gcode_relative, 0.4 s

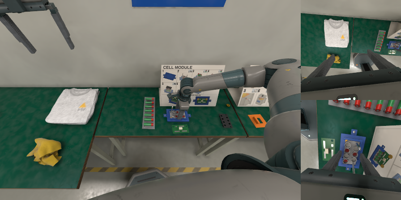R 497 -296 844, 0 -1 -100, 98 -22 0, 72. L 637 258 1300, 0 0 -100, 0 -100 0, 128. Base. Camera 130 -17 1533, 59 -13 -79, -22 -98 0

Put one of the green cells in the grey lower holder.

T1 G91 G1 X-0.2 Y-0.1 Z5.8
